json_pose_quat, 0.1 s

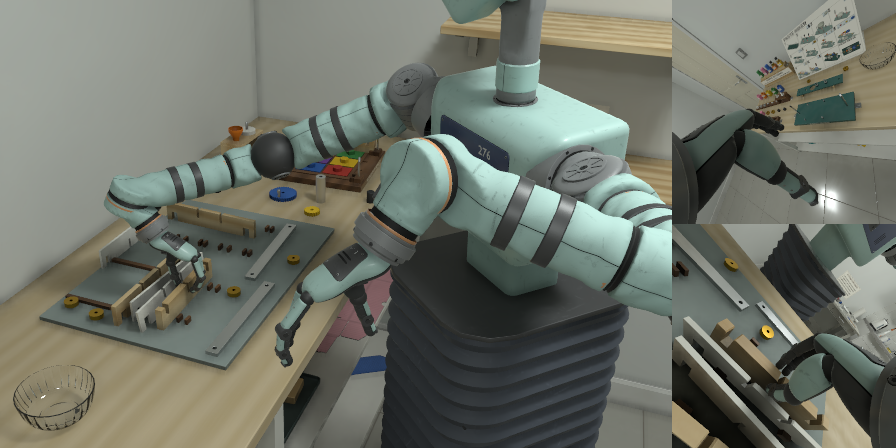R 497 -320 51, 0 0 -100, -73 69 0, 22, tips 13 22 104, 18 57 105, 4 57 105. L 484 316 361, 0 0 -100, -100 0 0, 81, tips 13 10 103, 18 -89 104, 3 -90 105. Base. Camera 738 865 828, -38 -79 -48, -91 42 2
{"right": {"position": [0.497, -0.320, 0.051], "rotation": [0.001, -0.396, 0.918, 0.002], "gripper": 0.022, "thumb": [0.013, 0.022, 0.104], "index": [0.018, 0.057, 0.105], "middle": [0.004, 0.057, 0.105]}, "left": {"position": [0.484, 0.316, 0.361], "rotation": [0.001, 0.708, -0.707, 0.000], "gripper": 0.081, "thumb": [0.013, 0.010, 0.103], "index": [0.018, -0.089, 0.104], "middle": [0.003, -0.090, 0.105]}, "base": [0.000, 0.000, 0.000]}

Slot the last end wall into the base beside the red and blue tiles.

{"right": {"position": [0.498, -0.320, 0.052], "gripper": 0.014, "thumb": [0.013, 0.027, 0.104], "index": [0.018, 0.053, 0.105], "middle": [0.004, 0.053, 0.105]}, "left": {"rotation": [0.000, 0.708, -0.707, 0.000]}}
